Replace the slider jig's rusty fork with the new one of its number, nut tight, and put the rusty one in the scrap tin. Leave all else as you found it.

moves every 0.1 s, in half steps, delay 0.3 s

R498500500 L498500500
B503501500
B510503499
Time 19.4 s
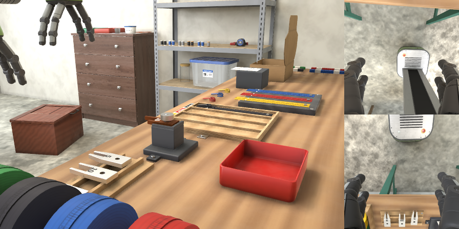C515 R403532419500600500545500589126t518426647i518574647m482574647r482426647e329488431 L428512482500600500455500411126t518574647i518426647m482426647r482574647e367476522

B521506498
B532509497
B541512497
B549514496
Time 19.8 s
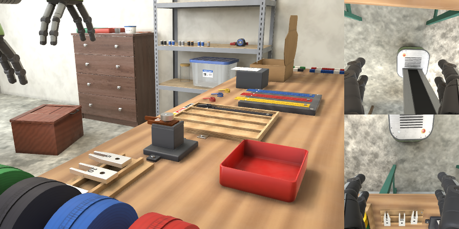C515 R405531418501600500545500589126t518426647i518574647m482574647r482426647e333488430 L431512481501600500455500411126t518574647i518426647m482426647r482574647e372476521

B555516496
B557517495
B558517495
B557516495
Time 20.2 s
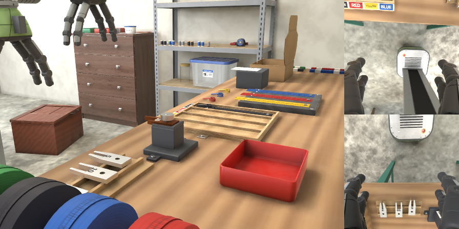C515 R422532414500600500546500589126t518426647i518574647m482574647r482426647e347488427 L449512477500600500454500411126t518574647i518426647m482426647r482574647e386476518

B555516496
B550515496
B543513497
B535510497
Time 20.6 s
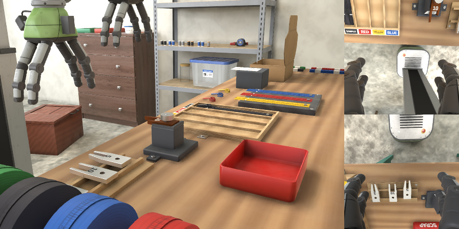C515 R446532408500600500547500588126t518426647i518574647m482574647r482426647e370488423 L473513471500600500453500412126t518574647i518426647m482426647r482574647e411476513

R494496503 L492496503 B525507498
B514504499
hold
hold
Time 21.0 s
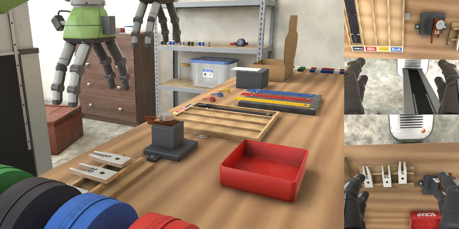C515 R464532404499600500548500588126t518426647i518574647m482574647r482426647e388488419 L491513466500600500452500412126t518574647i518426647m482426647r482574647e430476509

hold
hold
hold
hold
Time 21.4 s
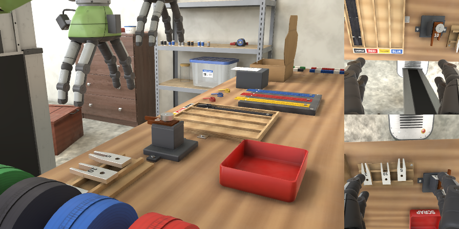C515 R464531403500600500548500588126t518426647i518574647m482574647r482426647e392488418 L492512466500600500452500412126t518574647i518426647m482426647r482574647e433475508

hold
hold
hold
R496514480t500502500i500498500m500498500r500502500 L496512482500516500500t500498500i500502500m500502500r500498500
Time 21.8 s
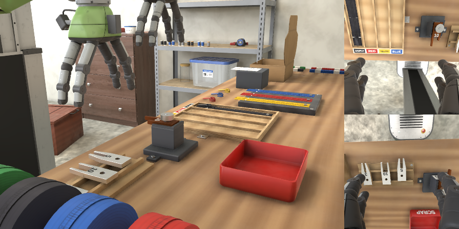C515 R465532403500600500548500588126t518426647i518574647m482574647r482426647e392488418 L493513465500600500452500412126t518574647i518426647m482426647r482574647e433476508

R498530456t500508500i500492500m500492500r500508500 L501530462500530500500t500492500i500508500m500508500r500492500
R498546434t500512500i500488500m500488500r500512500 L505546441500538500500t500488500i500512500m500512500r500488500
R499550426t500511500i500489500m500489500r500511500 L505556427500538500500t500489500i500511500m500511500r500489500
R500544436t500508499i500489499m500489499r500511499e506516495 L505560421500538500500t500491500i500511500m500511500r500489500e531528469
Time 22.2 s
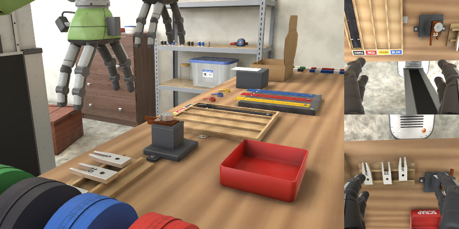C515 R465535399500600500548500588126t518429647i518571647m482571647r482429647e393490418 L493515462500600500443500418126t518571647i518429647m482429647r482571647e435477506

R498530456498498498500t500506500i500489500m500489500r500511500e504502496 L503560419498538498500t500494500i500511500m500511500r500489500e529524465
R496514478t500505500i500489500m500489500r500511500 L501560422496538498500t500496500i500511500m500511500r500489500
Rt500506500i500488500m500488500r500512500 L501560422496538498500t500495500i500511500m500511500r500489500
Rt500507500i500489500m500489500r500511500 L501556426498538500500t500493500i500511500m500511500r500489500
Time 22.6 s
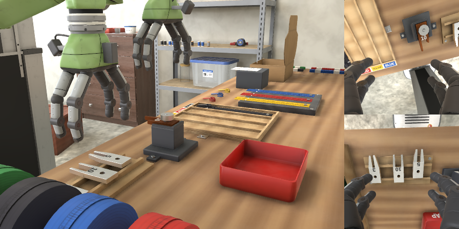C515 R465543387500600501548500588101t518441647i518558647m482558647r482442647e395493416 L494526448499600501425500434102t518559647i518441647m482441647r482559647e441482502

Rt500508500i500489500m500489500r500511500 L504552431498538500500t500492500i500511500m500511500r500489500
Rt500509500i500488500m500488500r500512500 L503540447498538498500t500492500i500512500m500512500r500488500
Rt500509500i500488500m500488500r500512500 L501528466498534498500t500492500i500512500m500512500r500488500
Rt500509500i500489500m500489500r500511500 L501514484498522498500t500491500i500512500m500512500r500488500
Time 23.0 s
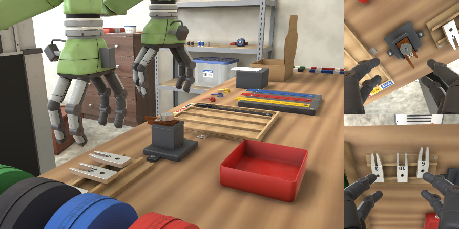C515 R465544385500600500547500588078t518449647i518543647m482543647r482457647e395493416 L495540431499600501409500460079t518551647i518456647m482456647r482544647e448487490

Rt500508500i500495500m500495500r500505500 Lt500491500i500512500m500512500r500488500
Rt500511500i500496500m500496500r500504500 L498498502t500490500i500511500m500511500r500489500
Rt500501500 L498498502498500500500t500488500i500506500m500506500r500494500
Rt500512497i500479494m500479494r500521494 Lt500488500i500504500m500504500r500496500
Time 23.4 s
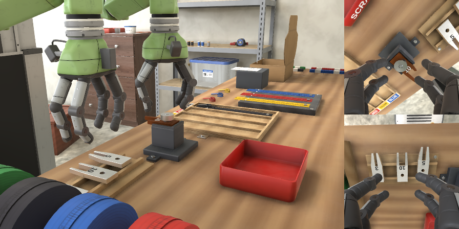C515 R465544385500600500547500588055t518460647i518531647m482531647r482469647e395493416 L495544425500600501403501476055t518540647i518470647m482470647r482530647e450488487

Rt500502500i500499500m500499500r500501500 Lt500497499i500503499m500503499r500497499
Rt500505500 Lt500488496i500520493m500520493r500480493
Rt500501501 L498500502t500496500i500503500m500503500r500497500
L498512502500502500500i500500501m500500501r500500501
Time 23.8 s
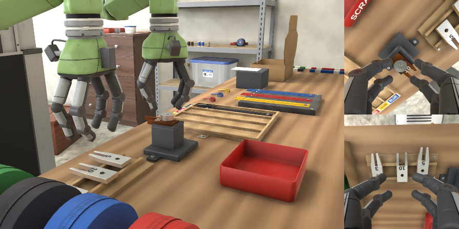C515 R465544385500600500547500588033t518470645i518519644m482519644r482481644e395493416 L495544426500600500403500476035t518528647i518477647m482477647r482523647e450488488

L500524502500506500500t500499502i500496503m500496503r500504503
L500530502500508500500t500496500i500502501m500502501r500498501
L500526502500508500500t500495500
L500518502t500495500i500505500m500505500r500495500
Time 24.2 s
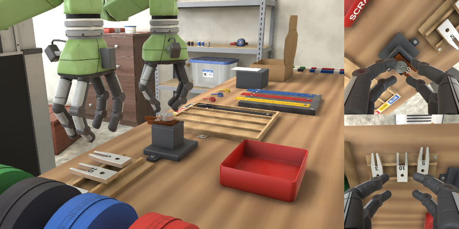C515 R465544385500600500547500588041t518471646i518528647m482528647r482472647e395493416 L495545426500600500403500477025t518524646i518482646m482482646r482518646e450488488

Lt500495500i500505500m500505500r500495500
Lt500495500i500505500m500505500r500495500
Lt500495500i500504500m500499500r500496500
Lt500495500m500499500
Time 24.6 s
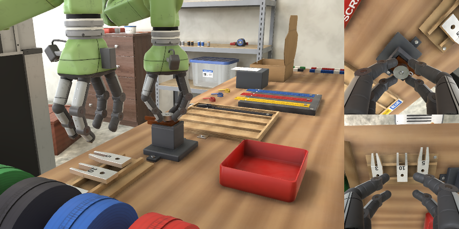C515 R465544385500600500547500588041t518471646i518529647m482529647r482471647e395493416 L496550426500600500402500481015t518517647i518487647m482486647r482513647e450490488

Lt500497499i500504498m500506498r500495498
L498498500t500493497i500511495m500514495r500489495
Li500510496m500513496r500490496
L496496500
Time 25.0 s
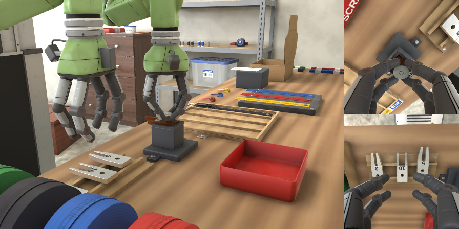C515 R465544385500600500547500588041t518471646i518529647m482529647r482471647e395493416 L496550426500600500402500481006t518511646i518490647m482487647r482510647e450490488

L496496500i500509497m500509497r500491497
Lt500496499i500510496m500510496r500490496
Lt500495498i500512495m500512495r500489495
L496498500500476500500
L496498500500432500500
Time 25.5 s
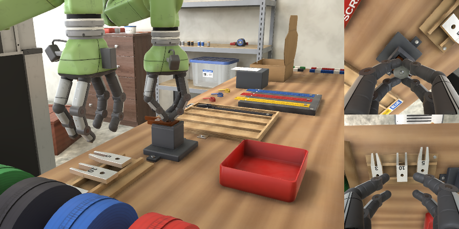C515 R465544385500600500547500588041t518471646i518529647m482529647r482471647e395493416 L496550426500600500402500481000t519508645i518493646m482492646r482507646e450490488

L496496500498396500500i500510495m500510495
L496496500498384500500i500509496m500509496r500492496
L496496500500382500500t499497499i500508496
L496496500500382500500m500508496r500493496
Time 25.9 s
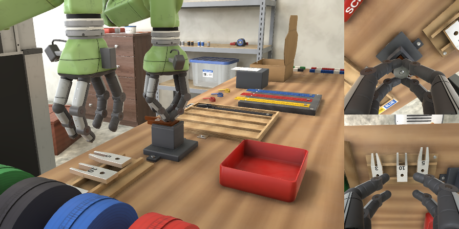C515 R465544385500600500547500588041t518471646i518529647m482529647r482471647e395493416 L496550426500600500408500461000t519507644i518494645m482494645r482505645e450490488

L496496500500382500500i500507497r500493497
L496496500500382500500t500498499m500507497r500494497
L496496500500382500500i500506497
L496496500500382500500m500506498r500494498
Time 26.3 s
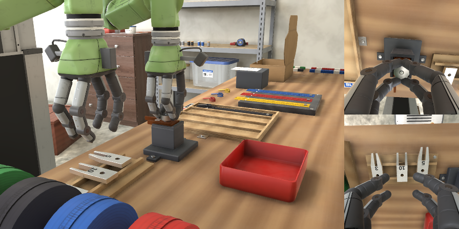C515 R465544385500600500547500588041t518471646i518529647m482529647r482471647e395493416 L496550426500600500476500403000t519507645i518494645m482494645r482506645e450494488

L496496500500382500500i500505498
L496496500500382500500i500506497m500506497
L496496500500382500500
L498496500500382500500t499498500i500504498m500505498r500495498
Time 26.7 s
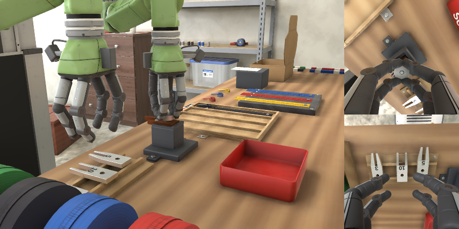C515 R465544385500600500547500588041t518471646i518529647m482529647r482471647e395493416 L496550426500600500556500417000t519507645i518495645m482494645r482506646e450496487

L498496500500384500500m500504498
L498496500500384500500t499499500
Re504516498 L498498500500384500500i500502499m500503499r500497498e502504498
L498498500500384500500i500501500m500502500r500498499
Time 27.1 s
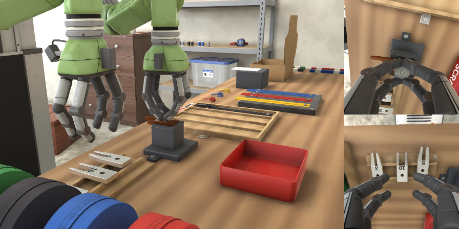C515 R465544385500600500547500588041t518471646i518529647m482529647r482471647e395493416 L496550426500600500597500476000t519508645i518495645m482494645r482507646e450498487

L496496500500384500500t499500500i500499500m500501500r500499499
L496498500500384500500m500500499
L498498502500384500500i500499500r500499500
L496498502500384500500t500501500m500499500
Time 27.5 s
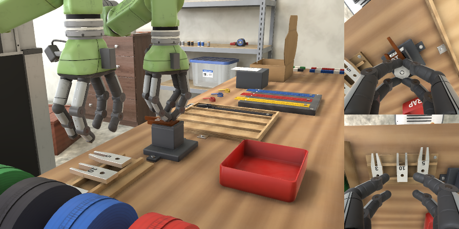C515 R465544385500600500547500588041t518471646i518529647m482529647r482471647e395495416 L496550426500600500577500563000t519508645i518494646m482493646r482507646e450500487

L496498502500382500500t500499500i500501500m500501500
L496498500500384500500i500503499m500504499r500497499
L496498502500384500500t500497499i500504498m500505498r500495498
L496498500500384500500t500498499i500503498m500504498r500496498
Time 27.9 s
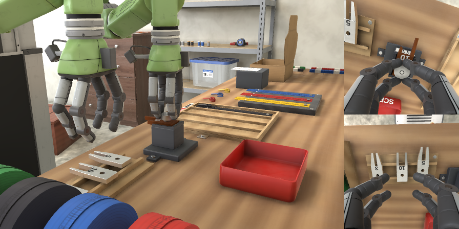C515 R465544385500600500547500588041t518471646i518529647m482529647r482471647e395495416 L496550426500600500515500599000t518509646i518493646m482492646r482507646e450502487

L496498500500384500500t500499500i500501499m500502499r500498499
L496498500498384500500t500504500i500496500m500497499r500503499
L496498500498408500500t500508501i500491501m500492501r500509501
L496498500500452500500t500510501i500490501m500490501r500511501
